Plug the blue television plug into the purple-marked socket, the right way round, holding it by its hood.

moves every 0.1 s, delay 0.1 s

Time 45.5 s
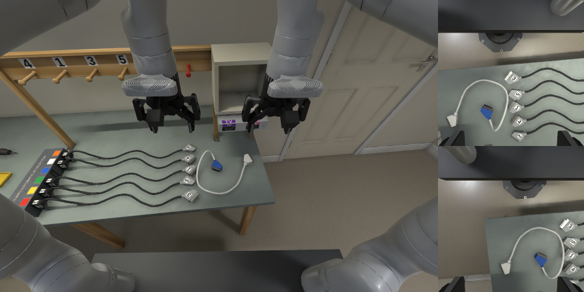C548 R533580334500600500400500499085e578515272 L471580335500600500400500498085e426515272

hold
R496506502500501500500 L498500500500497500500
R491514505501502499500 L494500500500493500500
R484525508502503498500 L490500500500489500500
R480533511503505498500 L487500500500485500500
R478537514503506498500 L487500500500483500500
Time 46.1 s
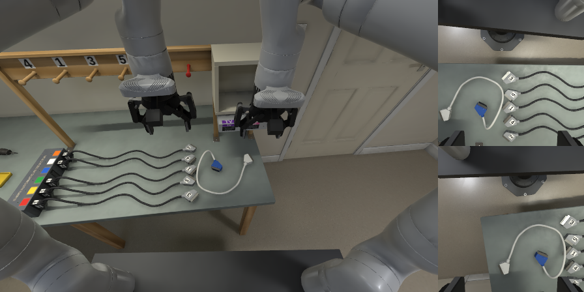C548 R528588337502600502400502503085e576515274 L468580335500600500401500485085e425515271

R477538514503506498500 L487500500500482500500
R477538514504505498500 L488500500500482500500
R478538515504505498500 L488500500500482500500
R479538515504506498500 L490500499500482500500
R480539516504506498477 L490500500500482500500
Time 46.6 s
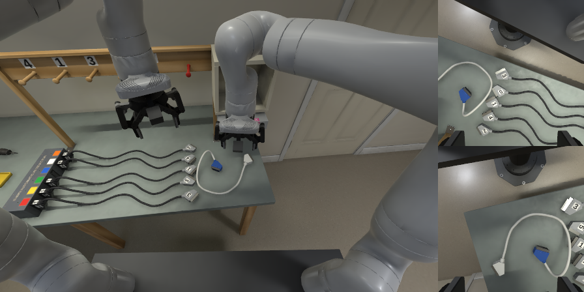C548 R516609345507599507401506514085e567518283 L461580335500600500412500452085e423515268

R480539517504505498500 L491500500500482500500
R481539517504505498500 L491500500500482500500
R482539518504506499500e472513515 L493500499500483500500
R483539519504506499500 L494499500500483500500
R485540520504505499500 L494500500500482500500
